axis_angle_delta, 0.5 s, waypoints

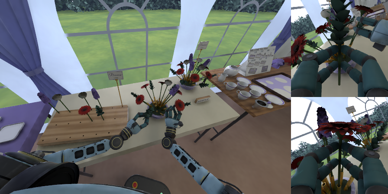R 559 -66 170, 94 0 33, 15 -88 -44, 2, tips 19 -7 132, 19 11 131, -19 9 131, -19 -9 131. L 454 100 158, 87 -49 -5, -48 -80 -35, 1, tips 19 9 131, 19 -9 132, -19 -9 132, -19 9 131. Base. Camera 130 20 682, 67 17 -72, 24 -97 0

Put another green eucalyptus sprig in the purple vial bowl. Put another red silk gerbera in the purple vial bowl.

right position: 0.6 1.2 -1.9; rotation: -0.14 0.93 0.34 0.2; gripper: 0.0; thumb: 0.0 0.4 -0.2; index: 0.0 -0.6 -0.2; middle: 0.0 -0.5 -0.2; ring: 0.0 0.5 -0.2
left position: 0.0 0.0 0.0; gripper: 0.0; thumb: 0.0 -0.4 -0.2; index: 0.0 0.6 -0.2; middle: 0.0 0.4 -0.2; ring: 0.0 -0.5 -0.2
base: 0.0 0.0 0.0
